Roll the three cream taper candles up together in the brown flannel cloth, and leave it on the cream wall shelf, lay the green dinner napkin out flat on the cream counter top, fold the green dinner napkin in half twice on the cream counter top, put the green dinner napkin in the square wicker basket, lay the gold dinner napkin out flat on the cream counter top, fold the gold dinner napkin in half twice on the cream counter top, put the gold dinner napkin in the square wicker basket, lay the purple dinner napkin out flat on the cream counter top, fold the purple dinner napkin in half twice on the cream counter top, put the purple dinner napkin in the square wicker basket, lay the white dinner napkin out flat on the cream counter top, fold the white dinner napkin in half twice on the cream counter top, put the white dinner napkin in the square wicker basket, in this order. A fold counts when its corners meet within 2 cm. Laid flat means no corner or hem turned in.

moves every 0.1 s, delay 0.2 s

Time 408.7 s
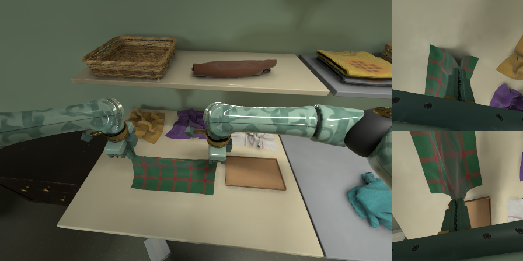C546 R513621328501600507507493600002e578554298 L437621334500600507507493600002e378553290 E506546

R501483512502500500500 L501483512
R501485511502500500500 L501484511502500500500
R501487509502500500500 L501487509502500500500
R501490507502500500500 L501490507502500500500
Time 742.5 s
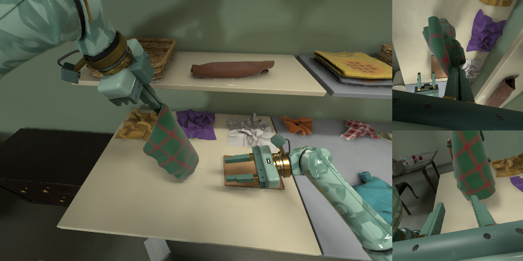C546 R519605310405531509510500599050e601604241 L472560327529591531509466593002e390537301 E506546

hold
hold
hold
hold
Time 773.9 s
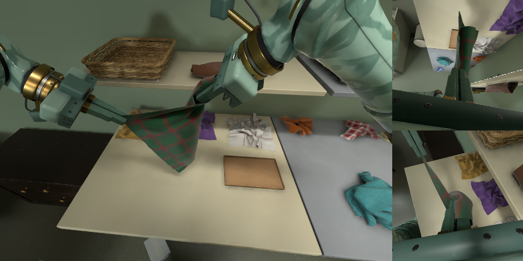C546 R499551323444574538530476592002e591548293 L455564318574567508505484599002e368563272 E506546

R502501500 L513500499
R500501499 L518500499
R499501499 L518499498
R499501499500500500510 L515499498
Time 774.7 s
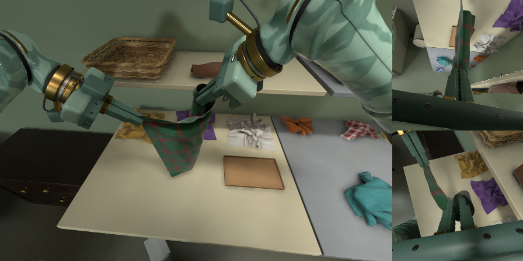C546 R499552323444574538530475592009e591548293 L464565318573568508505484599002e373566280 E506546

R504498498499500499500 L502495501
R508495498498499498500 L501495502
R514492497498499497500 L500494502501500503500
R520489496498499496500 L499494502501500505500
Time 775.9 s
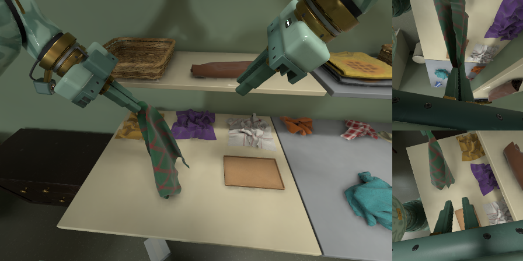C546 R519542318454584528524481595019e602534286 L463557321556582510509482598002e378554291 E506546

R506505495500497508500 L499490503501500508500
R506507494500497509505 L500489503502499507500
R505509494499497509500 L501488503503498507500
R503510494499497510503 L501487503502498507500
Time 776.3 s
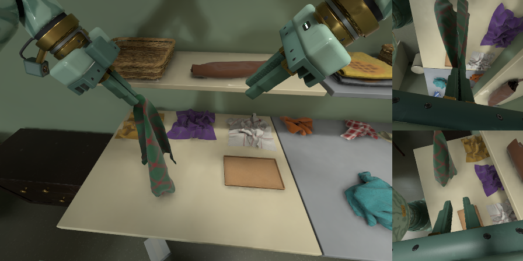C546 R523543316446581525521484596026e606539283 L462553323545589512510482598002e382547295 E506546

R503512494500496510500 L502487504502499507500
R504514494500496510500 L503486503502499506500
R503515493499496510500 L504485503503498506500
R502516493499497510505 L504485503503498507500
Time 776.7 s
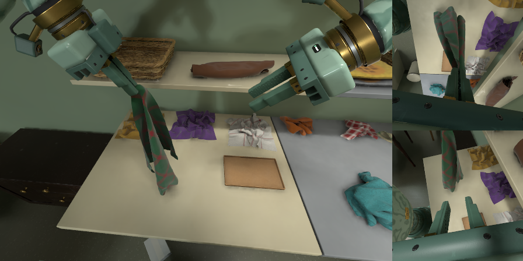C546 R524548314434572521518487598029e611550277 L463548324535592516510480597002e386538298 E506546

R502517494500497510500 L503485503502499507500
R502517495500496510503 L504485503502499506500
R501517495500496510500 L504486503502498505500
R500517496499497509503 L503486502502498506500
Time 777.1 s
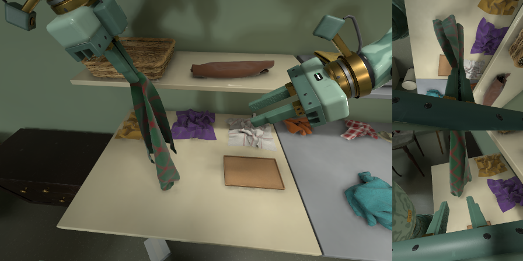C546 R525555311423561518515490598037e615563270 L464542326526595519510478597002e391529301 E506546

R500516497499497509500 L503487502502499506500
R500515497500497509500e496526484 L503489502502499505500
R499516498500498508500 L503491502502499504500
R497517499499499507500 L502492501502499504500e506486498
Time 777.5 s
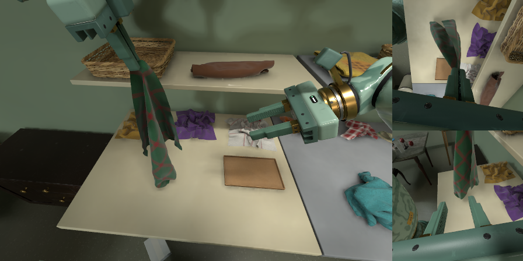C546 R526562310414550513511492599040e616574262 L466536327517596522510476597002e396520302 E506546

R497518500499500507500 L501495501502499504500e504485496
R497520501500500507500 L500496500501499503500e503487496
R496522501500500507500 L500498500501500502500
R495523501499500507500
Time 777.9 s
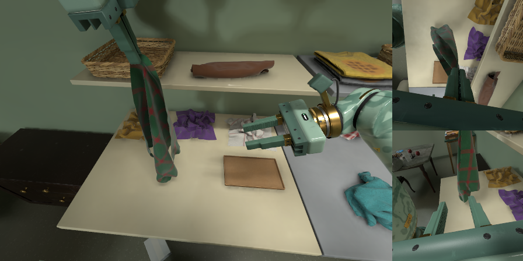C546 R525570310409540512510494599040e613584256 L467534328511596525510474596002e398514301 E506546

R495523501499500507500 L500500500500500500500
R495523501500500507500
R494523501500500507500
R494523501499500507500
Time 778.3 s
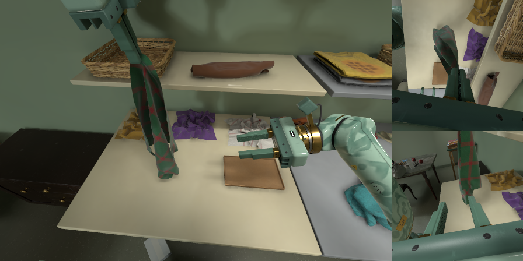C546 R523580311405530511510496599040e609593249 L467533328510596525510474596002e399513300 E506546

R495523501499500506500
R495522502500500506500
R495521502500500506500
R495520501499500506500
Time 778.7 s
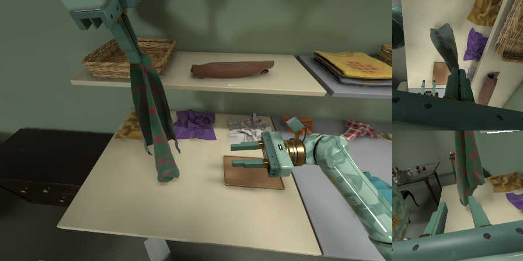C546 R521591312403520511511497599040e603601244 L467533328510596525510474596002e399513300 E506546

R495517501499500505500
R496515501500500505500
R497513501500500505500
R497510501500500504500
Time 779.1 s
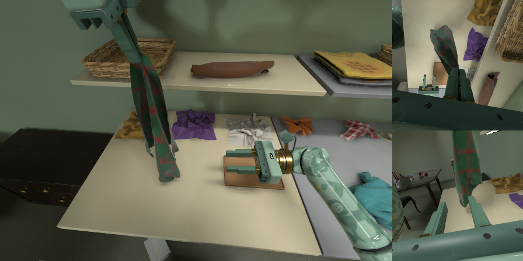C546 R518599313401512510510499599040e597607240 L467533328510596525510474596002e399513300 E506546

R497506500500500504500
R498503500500500503500
R500502500500500502500
hold
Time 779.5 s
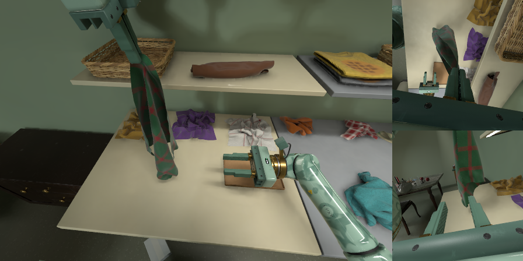C546 R517603313401505510510499599040e593610239 L467533328510596525510474596002e399513300 E506546

hold
hold
hold
hold
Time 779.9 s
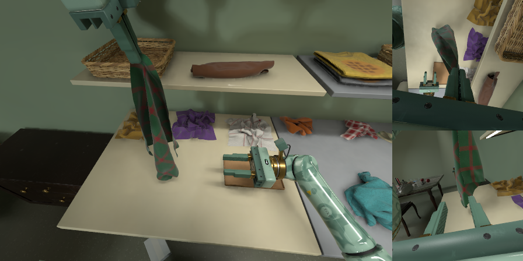C546 R517603313401504510510499599040e592610238 L467533328510596525510474596002e399513300 E506546

hold
hold
hold
hold
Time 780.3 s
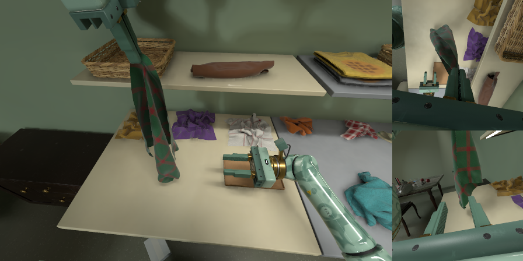C546 R517603313401504510510499599040e592610238 L467533328510596525510474596002e399513300 E506546

hold
hold
hold
hold
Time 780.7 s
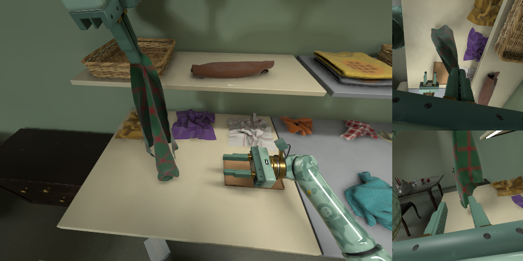C546 R517603313401504510510499599040e592610238 L467533328510596525510474596002e399513300 E506546

hold
hold
hold
hold
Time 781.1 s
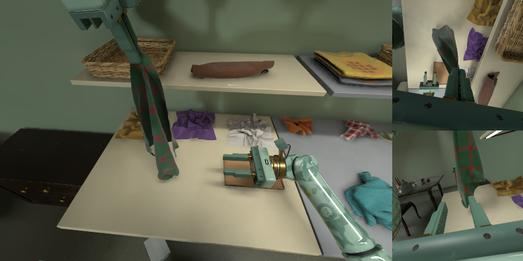C546 R517603313401504510510499599040e592610238 L467533328510596525510474596002e399513300 E506546

hold
hold
hold
hold
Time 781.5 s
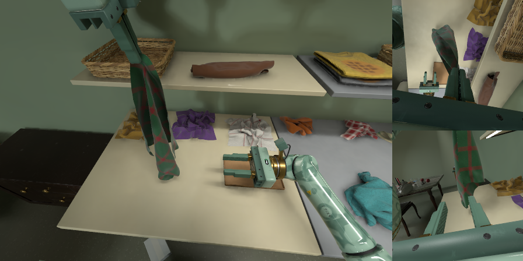C546 R517603313401504510510499599040e592610238 L467533328510596525510474596002e399513300 E506546

hold
hold
hold
hold
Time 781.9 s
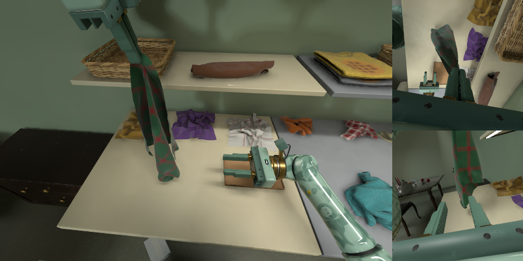C546 R517603313401504510510499599040e592610238 L467533328510596525510474596002e399513300 E506546

hold
hold
hold
hold
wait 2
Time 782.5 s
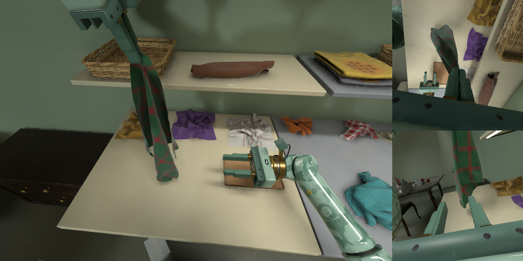C546 R517603313401504510510499599040e592610238 L467533328510596525510474596002e399513300 E506546

hold
hold
hold
hold
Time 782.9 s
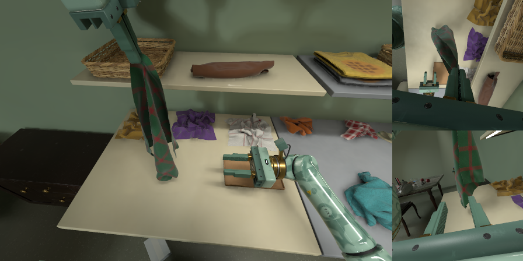C546 R517603313401504510510499599040e592610238 L467533328510596525510474596002e399513300 E506546

hold
hold
hold
hold
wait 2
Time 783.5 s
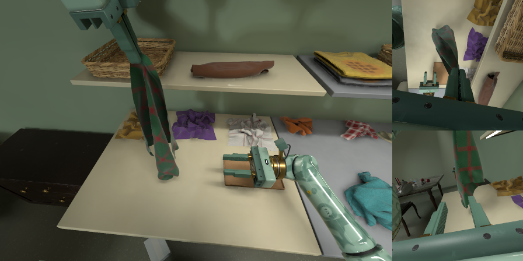C546 R517603313401504510510499599040e592610238 L467533328510596525510474596002e399513300 E506546

R499499499500501500500 L500499499500496498500
R499499499500502500500 L500499499499492497500
R499500499500502500500 L500499499499490496500
R499501499500503500500 L500499499499488494500
R498501498500504500500 L500499500499486494500
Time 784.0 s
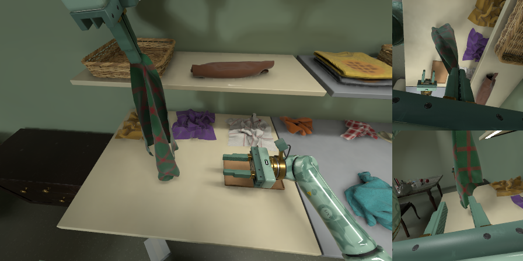C546 R517603313401504512512499599040e592610237 L467533328511596525504474597002e399512300 E506546

R497501497500504500500 L500498499498485494500
R497501497500504500500 L500498499498485493500
R497501497500504500500 L500498499499484492500
R497501497500504500500 L500498499498483492500
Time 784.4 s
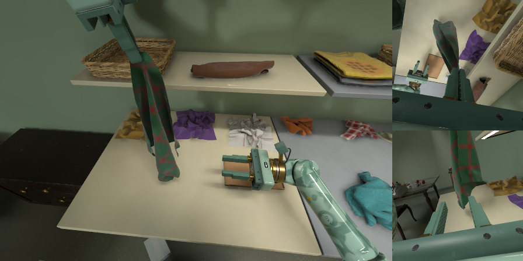C546 R516604312401504517517500599040e591611234 L467533328514596525482477596002e397512298 E506546

R497501497500504500500 L500498499498483492500
R497501497500504500500 L500497499498482492500
R496501497500504500500 L500498500498482493500
R496501497500504500500 L499498500498483493500
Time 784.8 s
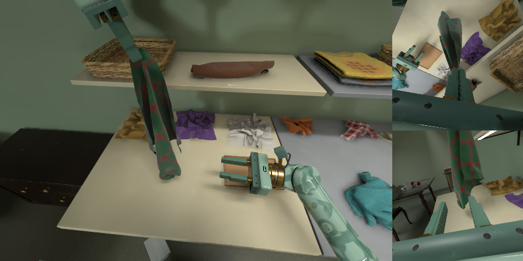C546 R515604311403504523523500597040e590613230 L467532328518595527457483588002e394511296 E506546

R497501497500504500500 L500498499499484492500
R497501497500504500500 L500498499499484493500
R497501498500504500500 L500498500498485493500
R498501498500504500500 L500498500498486494500
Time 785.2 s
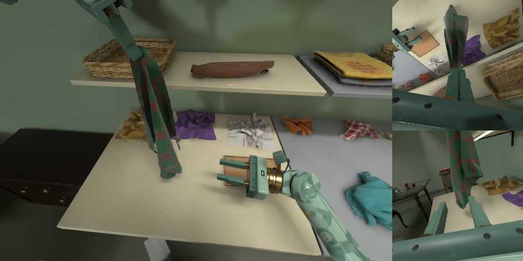C546 R513605310404504528528500596040e588614226 L467532328521593530434492574002e392510294 E506546

R498501498500503500500 L499499500499487494500
R499500499500502500500 L500499499499489495500
R499500499500502500500 L500499499499491496500e500501500
L500499500
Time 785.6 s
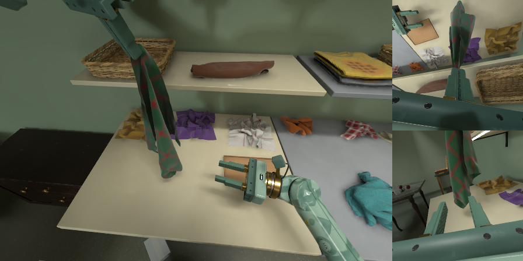C546 R512606309406504534534500594040e586615223 L467531328523592532419500558002e390508292 E506546

L500499500500498499500
hold
hold
hold
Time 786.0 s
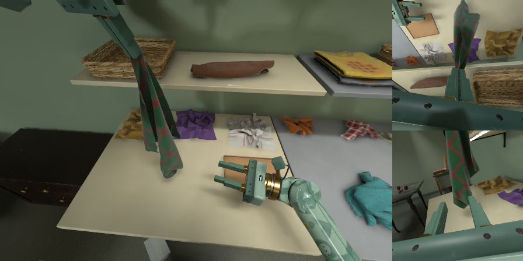C546 R512606309407504535535500594040e585615222 L467531328524591533414504551002e390509292 E506546

hold
hold
hold
hold
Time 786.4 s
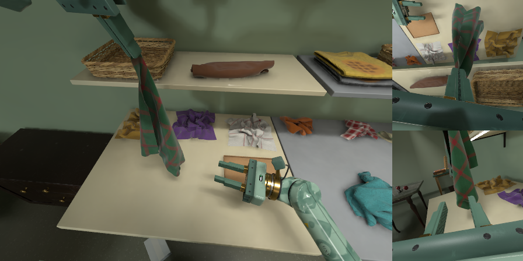C546 R512606309407504535535500594040e585615222 L467531328524591533414504551002e390509292 E506546

hold
hold
hold
hold
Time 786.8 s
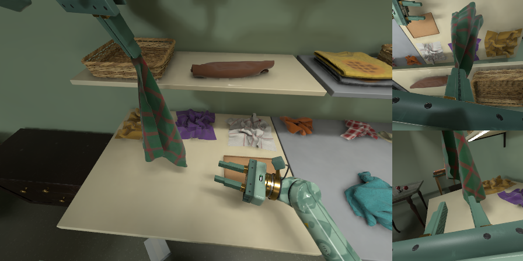C546 R512606309407504535535500594040e585615222 L467531328524591533414504551002e390509292 E506546

hold
hold
hold
hold
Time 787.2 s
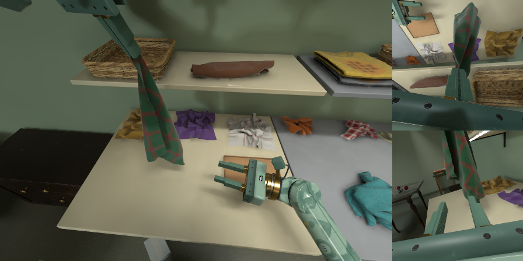C546 R512606309407504535535500594040e585615222 L467531328524591533414504551002e390509292 E506546

hold
hold
hold
hold
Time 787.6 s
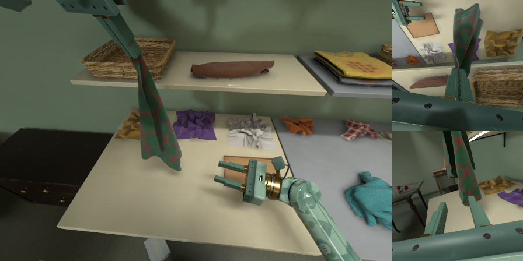C546 R512606309407504535535500594040e585615222 L467531328524591533414504551002e390509292 E506546

hold
hold
hold
hold
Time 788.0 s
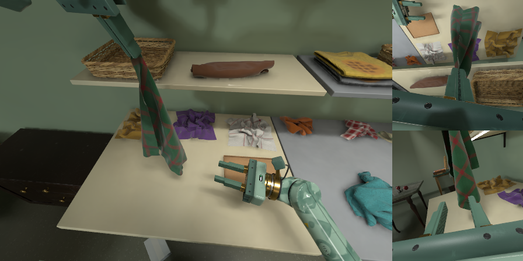C546 R512606309407504535535500594040e585615222 L467531328524591533414504551002e390509292 E506546

hold
hold
hold
hold
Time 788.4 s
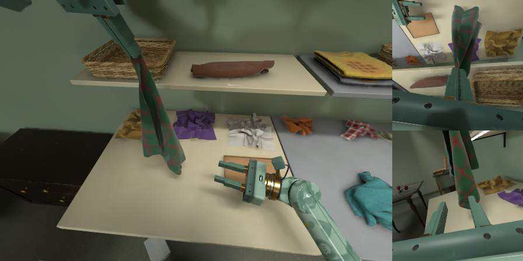C546 R512606309407504535535500594040e585615222 L467531328524591533414504551002e390509292 E506546

hold
hold
hold
hold
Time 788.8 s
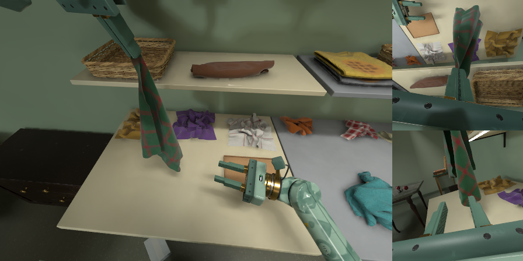C546 R512606309407504535535500594040e585615222 L467531328524591533414504551002e390509292 E506546

hold
hold
hold
hold
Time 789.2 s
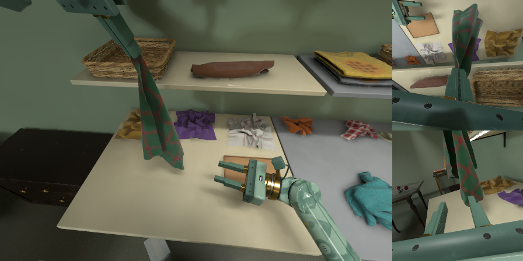C546 R512606309407504535535500594040e585615222 L467531328524591533414504551002e390509292 E506546

hold
hold
hold
hold
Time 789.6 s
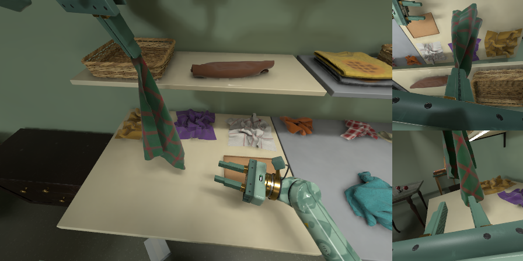C546 R512606309407504535535500594040e585615222 L467531328524591533414504551002e390509292 E506546

hold
hold
hold
hold
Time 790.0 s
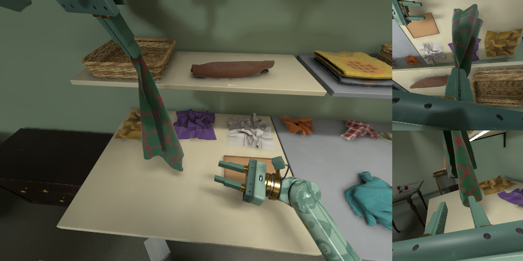C546 R512606309407504535535500594040e585615222 L467531328524591533414504551002e390509292 E506546

hold
hold
hold
hold
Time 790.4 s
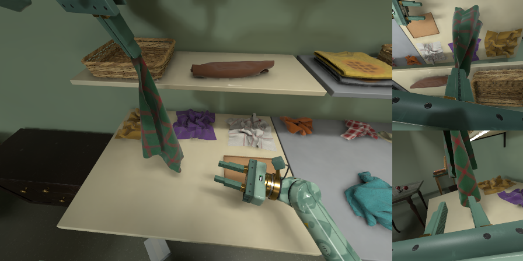C546 R512606309407504535535500594040e585615222 L467531328524591533414504551002e390509292 E506546

hold
hold
hold
hold
